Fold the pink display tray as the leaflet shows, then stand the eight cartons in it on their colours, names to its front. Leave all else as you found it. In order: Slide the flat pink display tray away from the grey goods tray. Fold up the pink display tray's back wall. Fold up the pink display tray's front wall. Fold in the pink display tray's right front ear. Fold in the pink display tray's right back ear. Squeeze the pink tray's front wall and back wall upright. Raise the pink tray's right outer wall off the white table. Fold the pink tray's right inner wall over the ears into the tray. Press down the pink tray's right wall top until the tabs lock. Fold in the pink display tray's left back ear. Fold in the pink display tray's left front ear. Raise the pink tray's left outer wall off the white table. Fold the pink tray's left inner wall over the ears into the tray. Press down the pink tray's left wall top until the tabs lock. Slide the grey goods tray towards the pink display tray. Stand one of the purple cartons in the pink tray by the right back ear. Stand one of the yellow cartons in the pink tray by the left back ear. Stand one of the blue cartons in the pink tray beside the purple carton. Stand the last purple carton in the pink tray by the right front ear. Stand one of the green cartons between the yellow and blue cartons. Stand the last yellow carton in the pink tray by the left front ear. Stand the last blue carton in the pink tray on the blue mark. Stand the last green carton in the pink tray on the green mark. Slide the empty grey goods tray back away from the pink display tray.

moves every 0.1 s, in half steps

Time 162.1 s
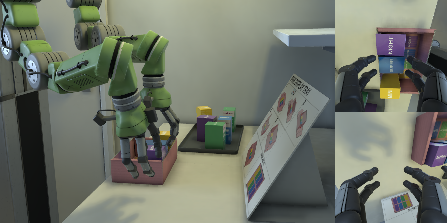C513 R488577459521595523520473594056t519464646i518536647m482537647r482464646e423528502 L491578510500600500402500520069t518542646i518458646m482458646r482542647e451511577

L511474524500484500500
L521480543500476500500
L534480563500466500500
L547480583500458500500e510506548
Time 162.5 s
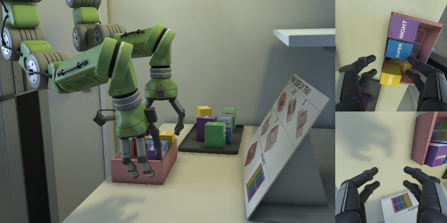C513 R488577459521595523520473594056t519464646i518536647m482537647r482464646e423528502 L497573520500600500400500498069t518543646i518458646m482458646r482542647e451510582

L555478596500452500500e510506552
L559480602500448500500
L559484602502444500500
L557496604502440500500
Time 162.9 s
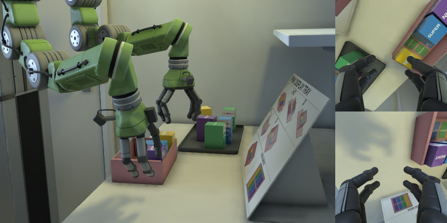C513 R488577460521595523520473594056t519464646i518536647m482537647r482464646e423527502 L508570539500600499407500464069t518543646i518458646m482458646r482542647e453510594

L555504604502438500500
L555508604502444500500
L555508606500452500500
L553508606500458500500
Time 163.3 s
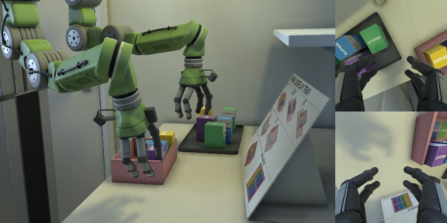C513 R488577459521595523520473594056t519464646i518536647m482537647r482464646e423527502 L522571564499600499433499426069t518543646i518458646m482458646r482542647e456510604

Re502498500 L553506604502460498500e519508533
L547506593502464498500e521508527
L538506577502468500500e521504521
L528508555502476500500
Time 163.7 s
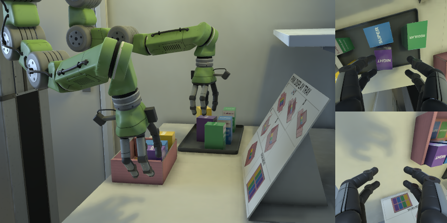C513 R488577459521595523520473594056t519464646i518536647m482537647r482464646e423527502 L532573583499600500454499411069t518543646i518458646m482458646r482542647e459511610

L517508535500484498500
L507504518500492498500
hold
hold
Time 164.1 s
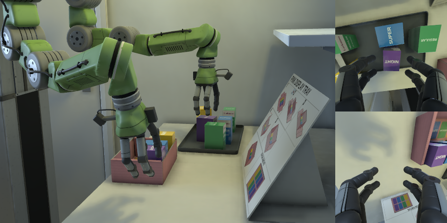C513 R488577459521595523520473594056t519464646i518536647m482537647r482464646e423527502 L534574586500600500459500409069t518543646i518458646m482458646r482542647e460512612

hold
hold
hold
L498516500t500497500i500503500m500503500r500497500
L498532498t500495500i500505500m500505500r500495500
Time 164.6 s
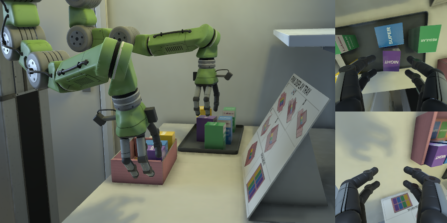C513 R488577459521595523520473594056t519464646i518536647m482537647r482464646e423527502 L534575586500600500459500409068t518542646i518458646m482458646r482542647e460512612

L498536500t500499500i500501500m500501500r500499500
L500530502t500496500i500506500m500506500r500494500
L500518502t500498500i500502500m500502500r500498500
Lt500496500i500505500m500505500r500495500
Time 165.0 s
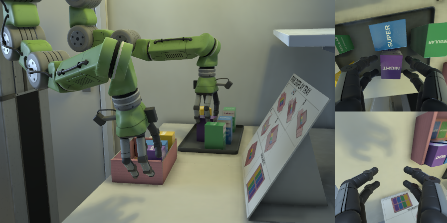C513 R488577459521595523520473594056t519464646i518536647m482537647r482464646e423527502 L534582586500600500459500409059t518538647i518463646m482463646r482537647e461515611

Lt500499500i500500501m500499500r500501500
Li500499500m500499500r500501500
Lt500497500i500503500m500503500r500497500
Lt500492500i500509500m500509500r500491500
Lt500498500i500502500m500502500r500498500
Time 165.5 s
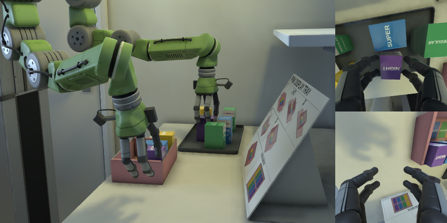C513 R488577459521595523520473594056t519464646i518536647m482537647r482464646e423527502 L534582586500600500459500409052t518534647i518466647m482466647r482534647e461515611

Lt500495499i500507499m500507499r500493499
Lt500498500i500503500m500502500r500498500
Lt500495500i500505500m500505500r500495500
Lt500500501i500501500m500501500r500499500
Lt500497500i500506499m500506499r500494499
Lt500494498i500511497m500510497r500490497
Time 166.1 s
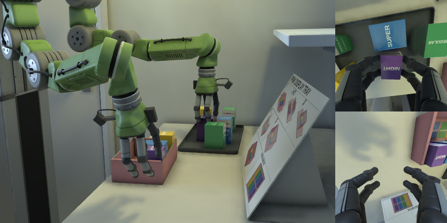C513 R488577459521595523520473594056t519464646i518536647m482537647r482464646e423527502 L534582586500600500459500409043t518530647i518471647m482471646r482530647e461515611

Lm500510498
L498496502r500490498
L496482502500504500500i500509498r500491498
L494468498500512500500
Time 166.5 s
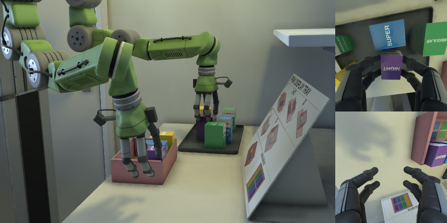C513 R488577459521595523520473594056t519464646i518536647m482537647r482464646e423527502 L534580586500600500457500410041t518529646i518472646m482472646r482529646e461514611

L481466485500530500500
L465470471500550500500
L444466450500570500500
L430460434500584500500
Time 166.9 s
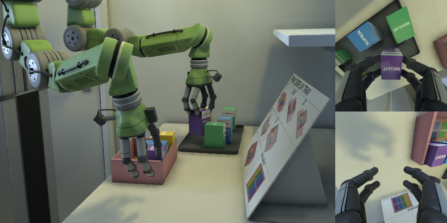C513 R488577459521595523520473594056t519464646i518536647m482537647r482464646e423527502 L525572577501600500424501436041t518529646i518472646m482472646r482529646e455513610

L421456422500590502500
L421454416500590502500
L427452412500592502500
L435450410500592502500
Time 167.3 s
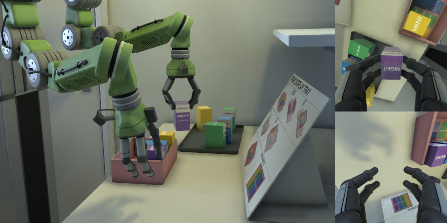C513 R488577459521595523520473594056t519464646i518536647m482537647r482464646e423527502 L509563559501600500400501498041t518529646i518472646m482472646r482529646e448511606

L447448404500590502500
L457450397500590502500
L455462393498586502500
L445478394498582502500
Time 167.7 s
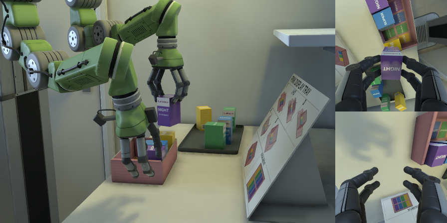C513 R488577459521595523520473594056t519464646i518536647m482537647r482464646e423527502 L499554536500600500420500560041t518529646i518472646m482472646r482529646e449506595

L433492400500580500500
L425498404498578500500
L419504409498580502500
L419508415498580502500
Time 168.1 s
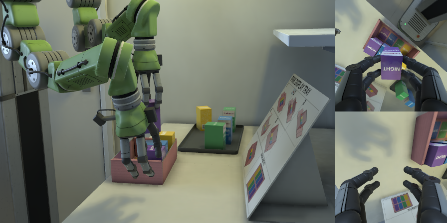C513 R488577459521595523520473594056t519464646i518536647m482537647r482464646e423527502 L485554517500600501461499592041t518529646i518472646m482472646r482529646e446505583

L428512424498576500500
L440512438498570500500
L461510461498554500500
L479508483498538500500
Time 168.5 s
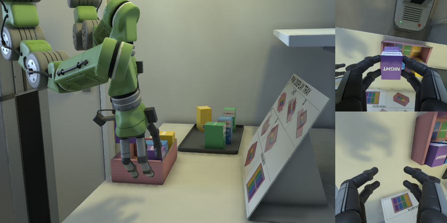C513 R488577459521595523520473594056t519464646i518536647m482537647r482464646e423527502 L472557503500600501514499599041t518529646i518472646m482472646r482529646e443507574

L492504496498518500500
hold
L498498504498500500500
hold
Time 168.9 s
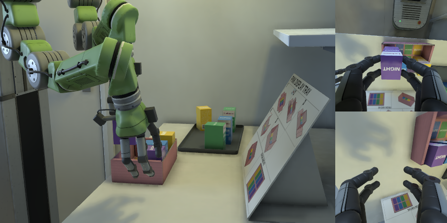C513 R488577459521595523520473594056t519464646i518536647m482537647r482464646e423527502 L471557503500600500519500598041t518529646i518472646m482472646r482529646e442507574

Re504514496 Le506524492
hold
Le506518492
Le504516492
Le504516492
Le504516492
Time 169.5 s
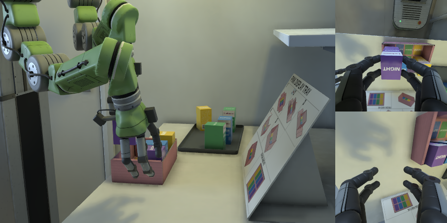C513 R488577459521595523520473594056t519464646i518536647m482537647r482464646e423529502 L471557503500600500519500598041t518529646i518472646m482472646r482529646e443508574

hold
L496502506
L496506508
L496514506
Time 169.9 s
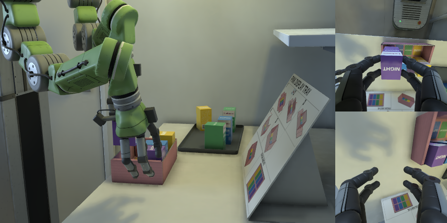C513 R488577459521595523520473594056t519464646i518536647m482537647r482464646e423529502 L471559503500600500519500598041t518529646i518472646m482472646r482529646e442509574

L498522504
L504524502
L512524502
L510532500
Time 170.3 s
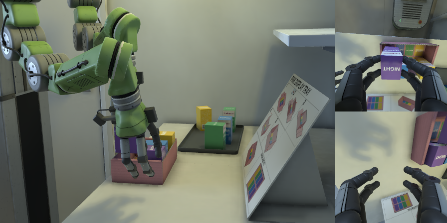C513 R488577459521595523520473594056t519464646i518536647m482537647r482464646e423529502 L473564503500600500519500598041t518529646i518472646m482472646r482529646e443511574

L502544502500500500500
L496556500
L494562496
L494556494
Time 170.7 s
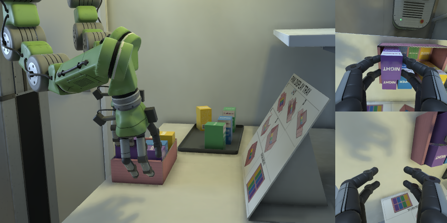C513 R488577459521595523520473594056t519464646i518536647m482537647r482464646e423529502 L472577502500600500519500598041t518529646i518472646m482472646r482529646e443516574

L496540496
L498522500
hold
hold
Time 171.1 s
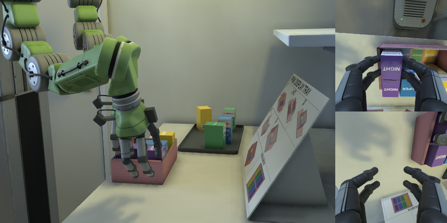C513 R488577459521595523520473594056t519464646i518536647m482537647r482464646e423529502 L472581502500600500519500598041t518529646i518472646m482472646r482529646e443518573

hold
hold
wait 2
L496496500
hold
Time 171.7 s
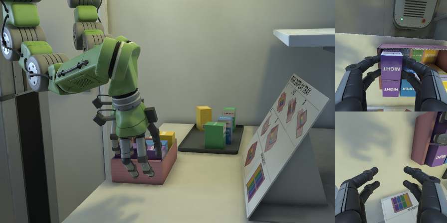C513 R488577459521595523520473594056t519464646i518536647m482537647r482464646e423529502 L472581501500600500519500598041t518529646i518472646m482472646r482529646e443518573

L498498502
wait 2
Lt500497499i500504499m500504499r500495499
L498500502t500499500i500501500m500501500r500499500
Lt500501500i500499500m500499500r500501500
L498500504t500502500i500498500m500498500r500502500
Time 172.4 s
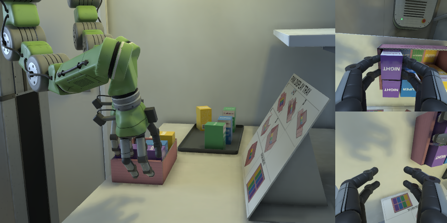C513 R488577459521595523520473594056t519464646i518536647m482537647r482464646e423529502 L472581501500600500519500598044t518530646i518470647m482470646r482530646e443518573

L498500504t500502500i500498500m500498500r500502500
L500502502t500503500i500497500m500497500r500503500
Lt500508500i500491500m500491500r500508500
L498498504t500513500i500486500m500486500r500513500
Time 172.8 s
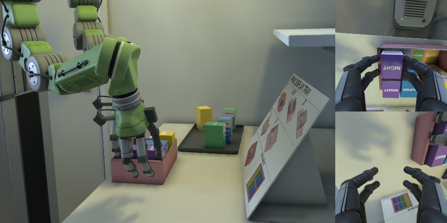C513 R488577459521595523520473594056t519464646i518536647m482537647r482464646e423529502 L472582501500600500519500598055t518536646i518465647m482465646r482535646e443518573

L498482504t500512500i500487500m500487500r500512500
L500466504
L506464510500496500500r500504500
L517474519500490500500
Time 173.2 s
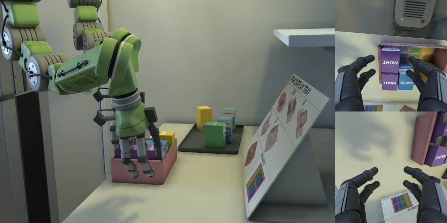C513 R488577459521595523520473594056t519464646i518536647m482537647r482464646e423529502 L473576503500600500517500599075t518546646i518455647m482454646r482545646e443516574

L533478535500482500500
L552478550500476500500
L568478568500468500500
L581476577502464500500
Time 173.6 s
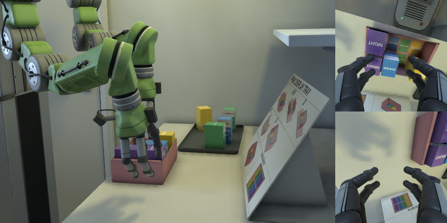C513 R488577459521595523520473594056t519464646i518536647m482537647r482464646e423529502 L486572514500600499497501600075t518546646i518454647m482454646r482545646e446516580

L585476581502460500500e531498535
L585482583500456500500e531502535
L583492583500446500500
L583498583502436500500
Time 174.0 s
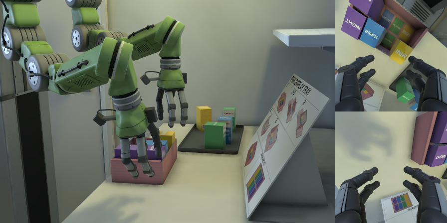C513 R488577459521595523520473594056t519464646i518536647m482537647r482464646e423529502 L504569532499600499461500592075t518546646i518454647m482454646r482545646e453516589

L583508583502430500500
L587514581502430498500
L589514579500436498500
L588510575500444498500
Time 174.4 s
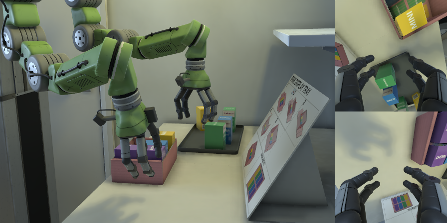C513 R488577459521595523520473594056t519464646i518536647m482537647r482464646e423529502 L524571549499600500421500562075t518546646i518454647m482454646r482545646e461514594

L582506569500450498500
L570506560502456498500
L549508542500466498500
L529508525500476498500
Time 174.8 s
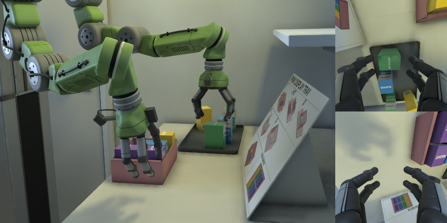C513 R488577459521595523520473594056t519464646i518536647m482537647r482464646e423529502 L537573559499600500407499537076t518546646i518454647m482454646r482545646e470512598

L510504514500488498500
hold
L498498502500500500500
L498498500
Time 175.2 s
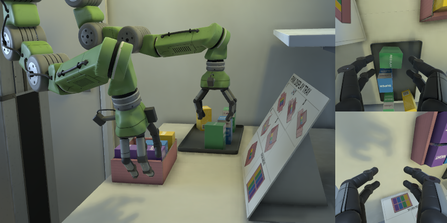C513 R488577459521595523520473594056t519464646i518536647m482537647r482464646e423529502 L538574560500600500405500532076t518546646i518454647m482454646r482545646e471512598

hold
hold
L498516502
L500532500500500498500
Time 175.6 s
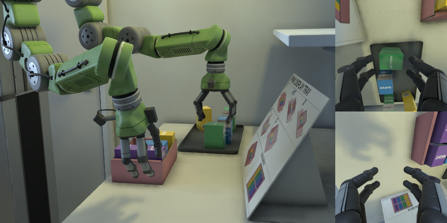C513 R488577459521595523520473594056t519464646i518536647m482537647r482464646e423529502 L538577560499600500405499532076t518546646i518454647m482454646r482545646e471512598

L500536500
L498530500
L498518502
L498506502
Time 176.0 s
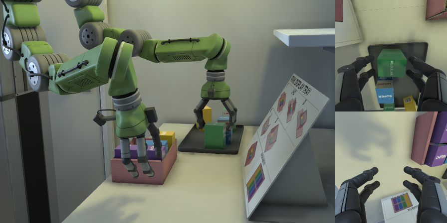C513 R488577459521595523520473594056t519464646i518536647m482537647r482464646e423529502 L539582560500600500405500532076t518546646i518454647m482454646r482545646e471515598

hold
hold
Lt500497500i500503500m500503500r500497500
Lt500491500i500509500m500509500r500491500
Lt500488500i500512500m500512500r500488500
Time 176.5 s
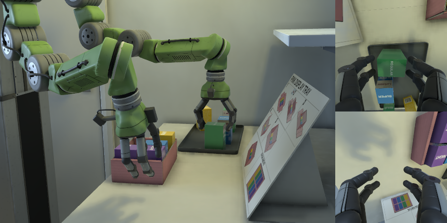C513 R488577459521595523520473594056t519464646i518536647m482537647r482464646e423529502 L539582560500600500405500532070t518543646i518457647m482457646r482543646e471515598

Lt500497500i500504500m500504500r500496500
Lt500494499i500509499m500509499r500491499
Lt500494499i500510498m500510498r500490498
L498496502t500492499i500511498m500511498r500489498
L498480502500506500500i500510499m500510499
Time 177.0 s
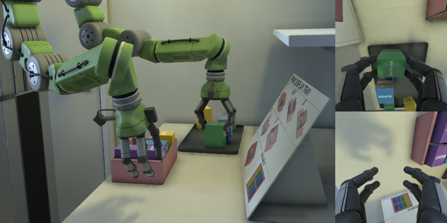C513 R488577459521595523520473594056t519464646i518536647m482537647r482464646e423529502 L539582560500600500405500532057t518537646i518464646m482464646r482537646e471515598

L496466502500516500500e500494498
L492460496500538500500e498496498
L484460491500560500500r500490499e496496496
L475454481500580500500e490496492
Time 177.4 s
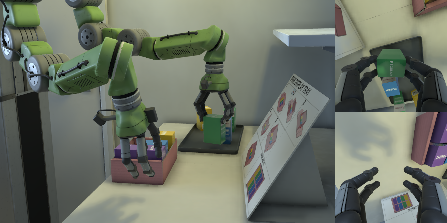C513 R488577459521595523520473594056t519464646i518536647m482537647r482464646e423529502 L537574559501600500417500556057t518536646i518463646m482464646r482537646e469514597

L463452473500594500500e486498488
L455452465500600502500e479496485
L449454460500602502500e479496483
L443458456502602502500e477496481
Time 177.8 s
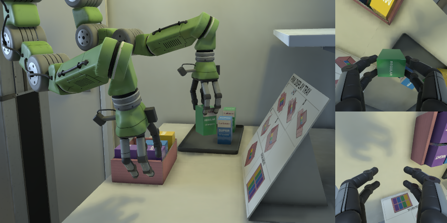C513 R488577459521595523520473594056t519464646i518536647m482537647r482464646e423529502 L528564551501600500476500597057t518536646i518463646m482464646r482536646e465514595

L439460456502602500500e475498481
L434468452500602502500e473500481
L428478450500602502500e471506479
Re502500498 L426484448500600502500e473510477
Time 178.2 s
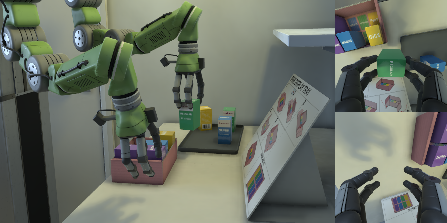C513 R488577459521595523520473594056t519464646i518536647m482537647r482464646e423529502 L514558540501600500550499587057t518536646i518463646m482464646r482536646e458514591

Re502496498 L424490446500600502500e473510477
L428494448500600502500e473500479
L432498452500600502500e473494481
L441500460500590500500e479496481
